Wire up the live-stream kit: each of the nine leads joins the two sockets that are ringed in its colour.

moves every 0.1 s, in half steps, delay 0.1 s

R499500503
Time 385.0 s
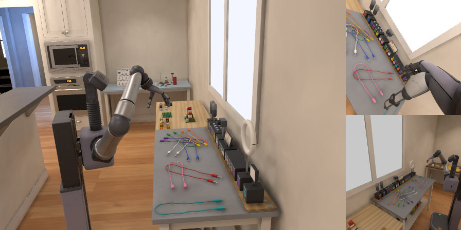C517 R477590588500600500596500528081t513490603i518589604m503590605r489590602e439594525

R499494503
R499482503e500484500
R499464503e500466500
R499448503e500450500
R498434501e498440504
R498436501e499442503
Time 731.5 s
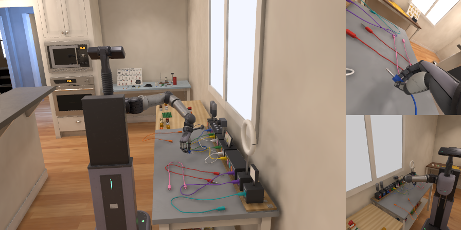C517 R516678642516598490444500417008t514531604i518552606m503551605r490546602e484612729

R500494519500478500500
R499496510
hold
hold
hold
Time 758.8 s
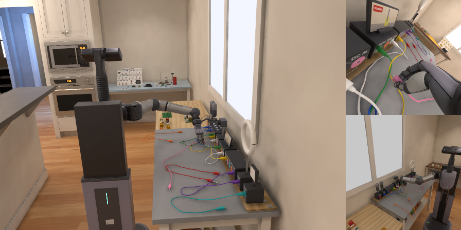C517 R543678676518598500501500400008t515530605i517551606m503549605r490543602e460620707

R505498509
hold
R499498503
hold
hold
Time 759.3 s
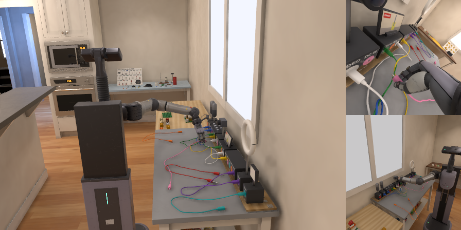C517 R544678678519598501504500400008t515530605i517551606m503549605r490543602e460620708

hold
hold
hold
R498498497
R497498495
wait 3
R518504499500492500500
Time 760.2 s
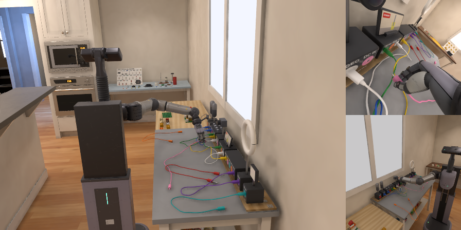C517 R544678678519598501504500400008t515530605i517551606m503549605r490543602e459620708

R537510499499482498500
R558518500499474498500
R567522499499470498500
R564516499501476497500
R553510499501484497500
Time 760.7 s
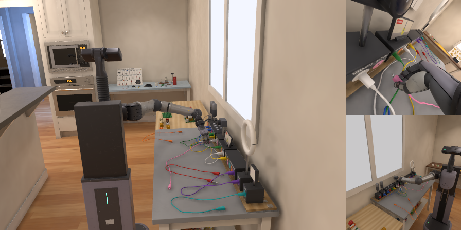C517 R554681678519598503519499402008t515530605i517551606m503549605r490543602e467622704

R537502499
R523500500
R512498500
R504498500
hold
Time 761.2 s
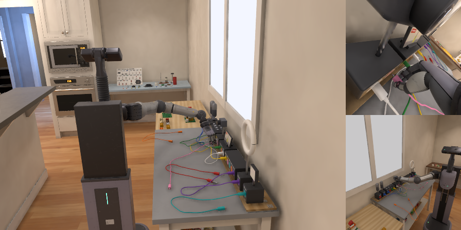C517 R560682678520598504523500403008t515530605i517551606m503549605r490543602e471623702

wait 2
R499498498
R502498499
R504498500502498499500
R507498500
R510498501
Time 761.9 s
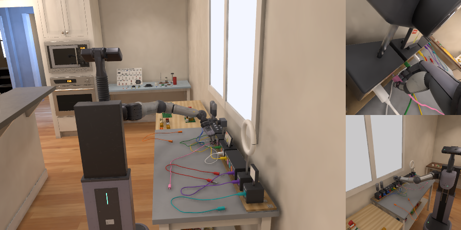C517 R561682678520598505524500403008t515530605i517551606m503549605r490543602e472623701

R513496502
R514496503t501524490i500484494
R516498504t501527488i500483493m500493497e516512488
R517498506t502531485i500480492m500492496r500497499
R519498505
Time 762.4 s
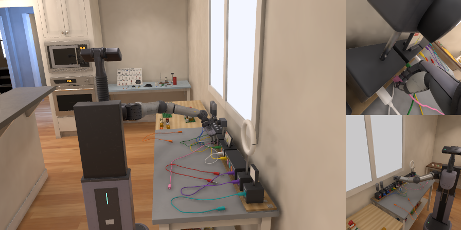C517 R563682678520598505524500403008t513530605i516551606m503549605r490543602e474624700

R520498507
R521498508
R522498510
R525498511
R528500511
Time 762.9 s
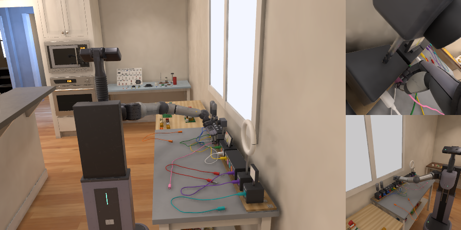C517 R565682679519598505523500403008t511530605i517552607m502550605r489544602e477624698

R531500512
R505504501500500500500
R504502502499498498500
R504502502
hold
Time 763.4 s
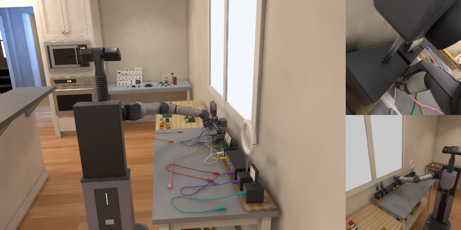C517 R565682679519598504522500403008t511530605i517552607m502550605r489544603e477624698

hold
hold
R498498501501496497500
R492498498
R489498497501498497500
hold
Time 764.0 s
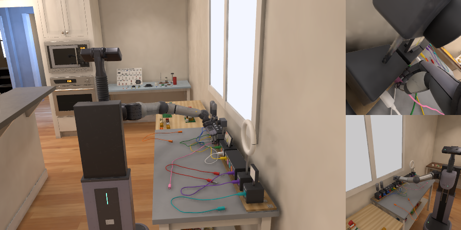C517 R565682679520598505524500403008t512530605i518551607m503549605r489543602e475624700

Rt502528487i499481492m501493497
Rt502524490i499483494m501494498
Rt502527488i498482493m501493497
Rt502530486i497480492m501492497r501496498
Rt502531485i497479491
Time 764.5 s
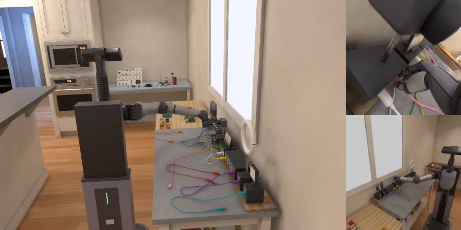C517 R564682678520598505524500403008t514530605i520551607m503549605r489543602e474623700

R498498501t502530486i495480492r500497498
Rt500520492i496487495m500497498r500502499
R499500498t498503498i501499498m500503500r499511501
Rt497493499i500504499m500507500r499513501
R499498498t497492499i500504499m500506500r500510501
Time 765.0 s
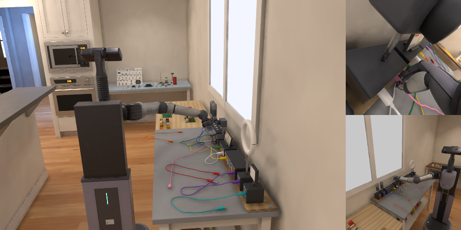C517 R564682679520598505524500403010t514529605i517553606m504551605r489549602e474624700

R497496499t498492500i501504499r501505500
R490490499t499496500i501502500
R476474498t500499500
R453460491500502500500t500501500
R421450470500508500500i500499500
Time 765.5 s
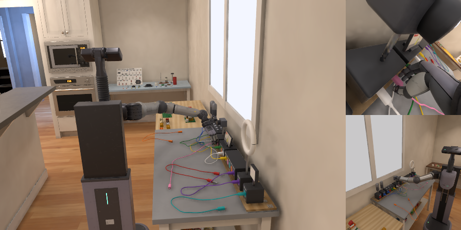C517 R563681678520598505524500403023t512522604i518557605m503556605r490556602e473623701

R400450443501518502500e429466538
R400466408499528503500e445474526
R419482381499536503500e482486509
R451496359499542503500e524492490
R477502348499544503500e562498472
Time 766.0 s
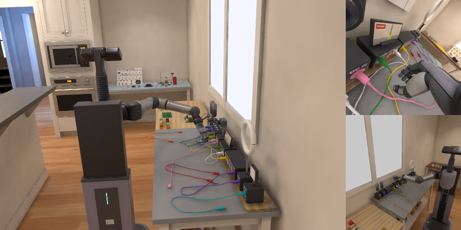C517 R544673663520598502508500400021t512522604i518556605m503557605r490556602e463616707

R494502343499544503500e582508458
R500502341500544500500
R503502342500544500500
R506504343500544500500
R508508343500544500500
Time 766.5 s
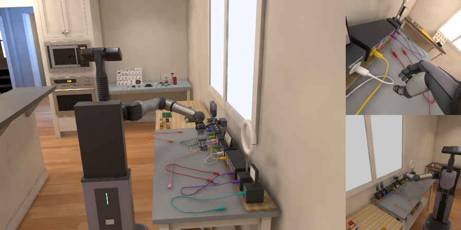C517 R544674630519598496476500403021t512522604i518556605m503557605r490556602e481617696

R514512349500540500500
R521518368499534498500
R524522392499526498500
R524522423499518498500
R517518448499512498500
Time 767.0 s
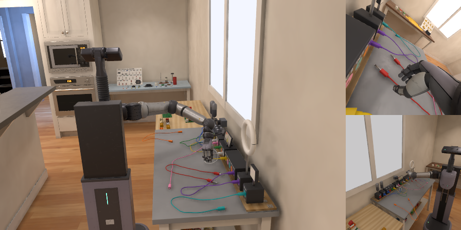C517 R548678602517598491452500412021t512522604i518556605m503557605r490556602e497619676

R512512469500508500500
R506506483
R502502492
R500500496
hold
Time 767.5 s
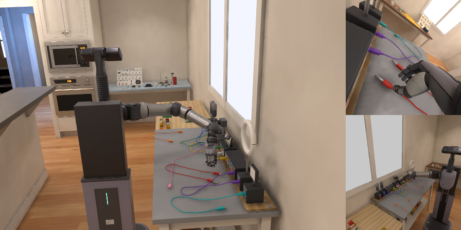C517 R550680596516598491448500415021t512522604i518556605m503557605r490556602e500620670

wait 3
R498498501
hold
hold
R506522499499494498500e504516491
R513544495497490499500
R516558495497488499500
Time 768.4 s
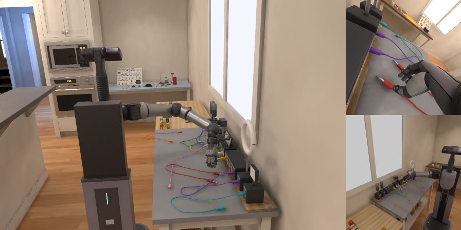C517 R551683595517598490450500413021t512522604i518556605m503557605r490556602e500622669

R511554496
R506544499
R502530499500498500500
hold
R498506501
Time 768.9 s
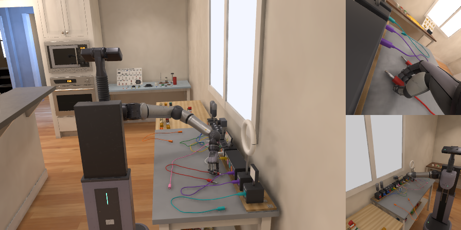C517 R553692594517598490453499412021t512522604i518556605m503557605r490556602e501624666

hold
hold
Rt500504500i500496500m500496500r500496500
R498502501t500505500i500495500m500495500r500495500
Ri500495500r500495500
R498500501t500504500i500494500m500495500r500495500
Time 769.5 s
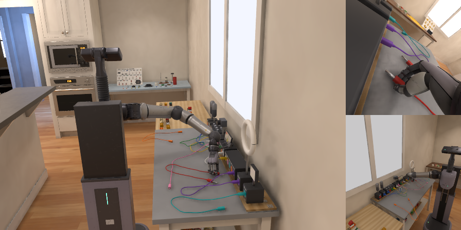C517 R553692594517598490453499412013t512526604i518552606m504552605r490552602e501624666

R499498503t500504500i500494500m500496500r500495500
R499496503t500501500i499498499m499500500r500495500
R499490503t501509497i499495498m500499499
R497482502t502518493i499491496m500497498
R494464506t503523491i499487495m501494498r500496498
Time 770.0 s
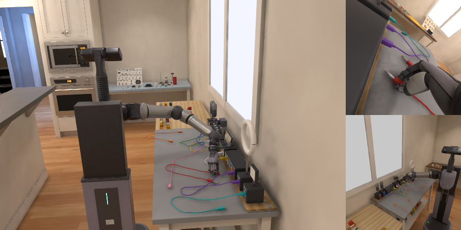C517 R553691594517598491453499412010t513528604i518550606m503551605r490547603e501624666

R489450513500498500500
R478444537500492500500i499486494
R463446559502488499500t502522491i500485494m500494497
R449452586502484499500
R440456602502482499500
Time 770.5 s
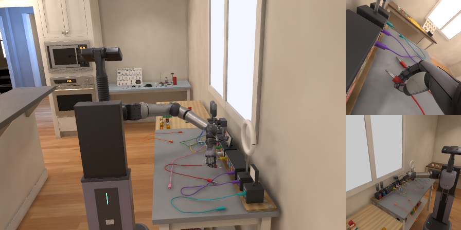C517 R548682603518598492458500409008t513528604i518550606m504549605r489545602e496620679

R436462611500480500500
R435466614500480500500
R436474615500480500500e402482589
R440480618500480500500
R444488620501478502500
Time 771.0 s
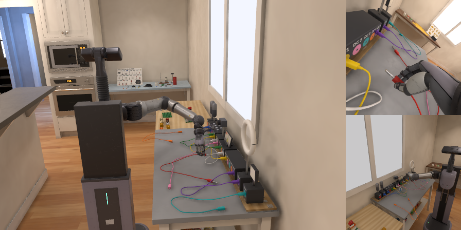C517 R535675627519598495472500404009t513528604i519549605m504549605r489545602e476614699

R446496624501478502500
R448498622501478502500
R446498624500480500500e388498542
R444500620500480500500e385502534
R437502617500480500500
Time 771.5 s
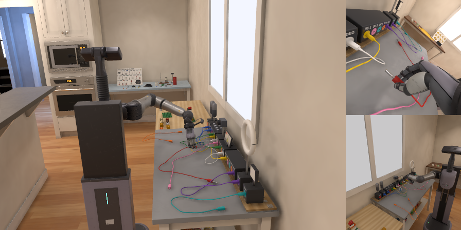C517 R524675653519598498488500401008t513528604i519549605m504549605r489545602e452613710

R424508606500480500500
R410516594500482500500
R398524578500482500500
R390528569501484502500
R385532562501484502500e384482478
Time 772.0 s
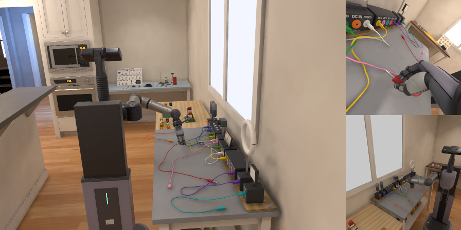C517 R506679672520598500501500400008t513528604i519549605m504549605r489545602e426612711

R390534557501486502500e398464475
R416542539500488500500e439468480
R448550518500490500500e479476492
R479550501e514484503
R498542492e536490509
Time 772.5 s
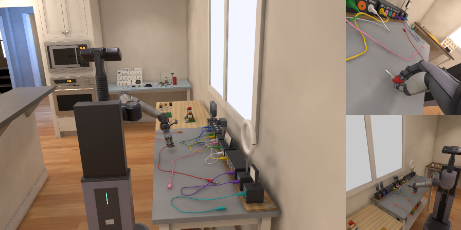C517 R490688680519598502510500400008t513528604i519549605m504549605r489545602e414607708

R507530491e534490510
R506518494e530490508
R502508496
hold
R499500498
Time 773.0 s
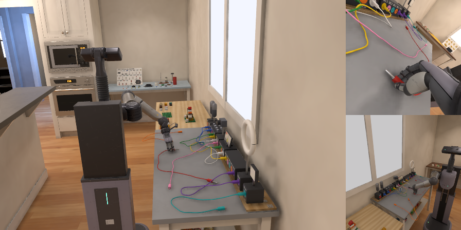C517 R491692679519598502510500400008t513528604i519549605m504549605r489545602e419605709

hold
hold
hold
R499498498
R500498496
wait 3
R497500499i498486495r500498499
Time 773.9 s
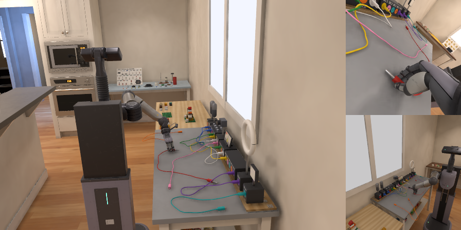C517 R492692678519598502510500400008t513528604i519549605m504549605r489545602e419605709

Rt501514495i498493497m500499499r500503500e507492500
Rt500498499i500505499m500508500r500509500
Rt499487500i500514499m500513500r499517501e514482501
R499496498t500484501i500514500m500513501r500513500
R499490498r500511500e513480499
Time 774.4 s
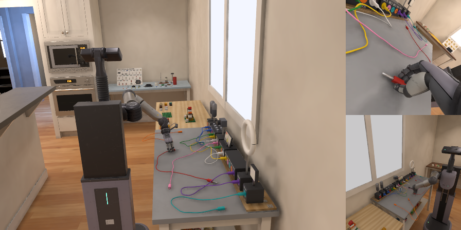C517 R491692678519598502510500400030t513519604i518561605m504561605r489560602e421603710

R499472498t500495500i500504500e507466496
R503452493500502500500m500501500e505454492
R522438466500510500500
R543436432500520500500
R561448403500530500500
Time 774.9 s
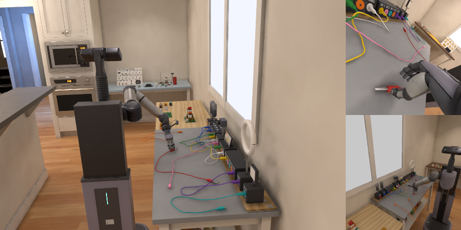C517 R495683674519598502505501400038t513514604i518565605m503565605r489565602e426595709

R571462385500536500500
R567474375500540500500
R559480369498542501500
R537486363497548499500
R515490358499554498500
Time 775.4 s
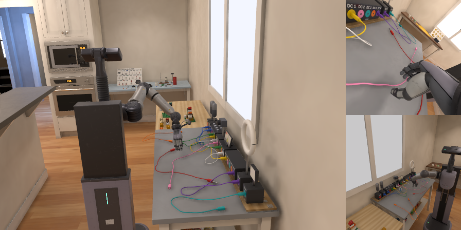C517 R507678651518598497480501402038t513514604i518565605m503565605r489565602e447592708

R495494356499560498500
R485496355500564500500
R479498356500566500500
R476498356500566500500
R476498356497564499500
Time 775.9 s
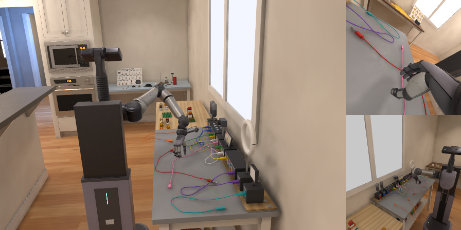C517 R506677618514598489436501423038t513514604i518565605m503565605r489565602e478595696

R473498355497564499500e609546402
R469500355497564499500e601552393
R461502358500566500500
R449506365500566500500
R439510371500564500500
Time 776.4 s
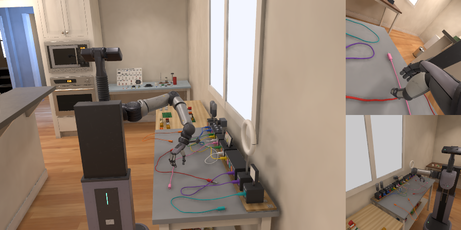C517 R499678588507598483408500461038t513514604i518565605m503565605r489565602e499605673

R438510385499558498500
R442508404499548498500
R454506427499538498500
R466506448500528500500
R479502468498518501500
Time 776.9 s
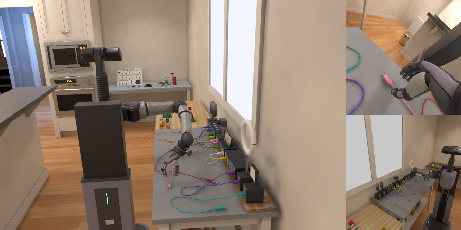C517 R489680568501598482400500494038t513514604i518565605m503565605r489565602e506612650

R487500482498510501500
R490500492
hold
hold
R498498501
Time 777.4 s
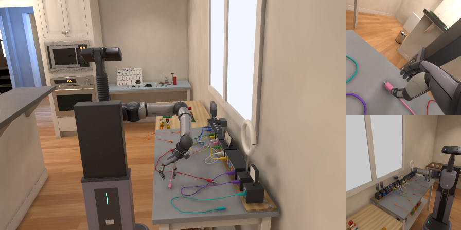C517 R487680566500598481400500499038t513514604i518565605m503565605r489565602e506613647

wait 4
R498498504
hold
hold
R499498503
hold
hold
R500522500500508500500t500505500i500496500m500495500r500495500
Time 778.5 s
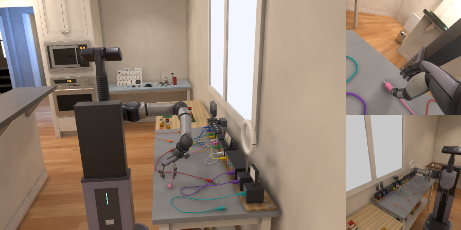C517 R487680566500598481400500499038t513514604i518565605m503565605r489565602e506612647

R502546499500516500500
R503560498500516500500t500505500i500496500m500495500r500495500
R502558499501512497500t500504500i500496500m500495500r500495500
R500544500t500504500i500496500
R498530501t500501500i500498500m500499500
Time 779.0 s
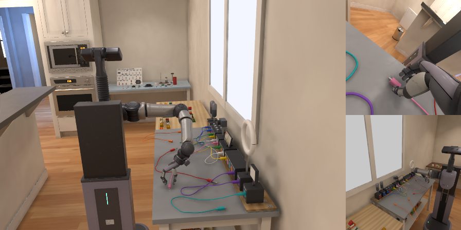C517 R488690565499598481400500507025t513521605i518559605m504557606r489557602e506615641

R497516502t500506499i500497500m500498499
R498506501500500500500t500501500m500499500
R498500501t500506498i500497499m500497499
Rt500499500i500499500m500500501
Rm500501500
Ri500501501
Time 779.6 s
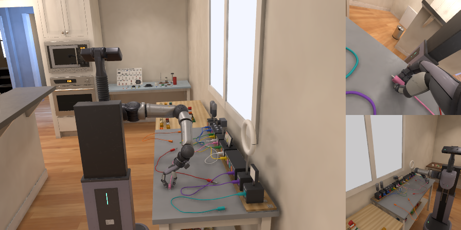C517 R488692565499598481400500507019t513524604i518556605m504555605r489557602e506615640

R498500501t500502500i500496500m500496500r500495500
R498502501t500503500
Rt500503501i500495500r500495500
R499500503t500503500i500496500m500496500r500495500
Rt500504500i500495500m500496500r500495500
R499498503t499500500i499500500r500495500
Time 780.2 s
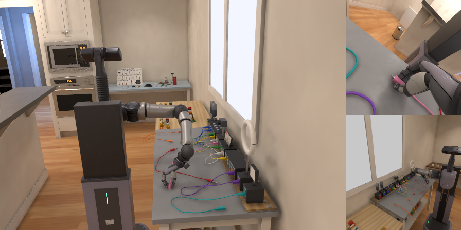C517 R487692565499598481400500507012t513526605i518551605m504551605r489551602e506615640

R499490503t500510497i499495498m500499499
R498474501t502521492i499489495m500497498
R501454502500498500500t503528487i499485493m500494496
R504434507500494500500t503526488m500493497r501495498
R519434519499480498500i500484493
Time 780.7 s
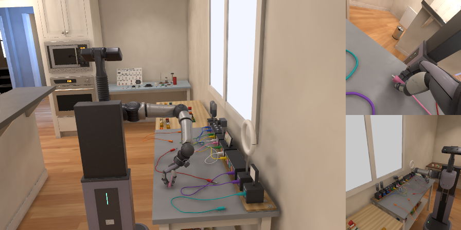C517 R488688565499598481400500507008t513529604i516550605m503550604r489546602e506614643

R536452537499460498500t502524489i501482493
R554474551499442498500t502525488i501483493
R563486558501434497500
R565492561501430497500
R567494560501430497500e474466581
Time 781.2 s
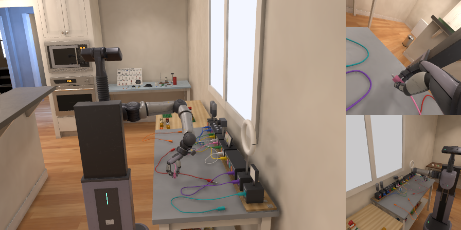C517 R497680574507598482403502474008t514530604i518551605m503550605r490544602e504609660

R568494562501430497500e471466576
R568494562502430496500
R567492560502430496500
R567494560502430496500
R568494559502430496500
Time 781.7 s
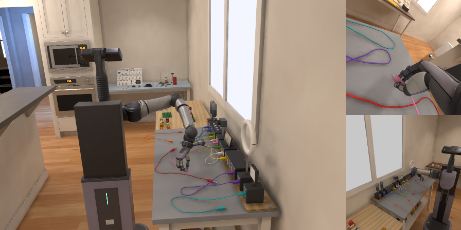C517 R512679587516598489429504430008t514530604i518551605m503550605r490544602e498602674

R568494559503430498500
R567494558503430498500
R567494558503430498500
R563494555503434498500
R558494549503442498500
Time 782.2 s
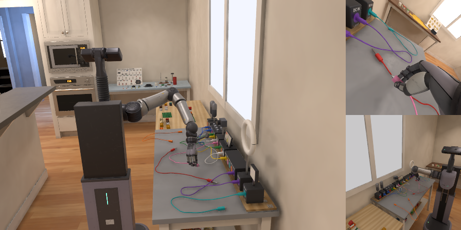C517 R525679598520598500467507406008t515530604i518550605m503550605r490544601e494595678

R546494538502452499500
R534494529502464499500
R521496520502476499500
R513498513502486499500
R507498508502492499500
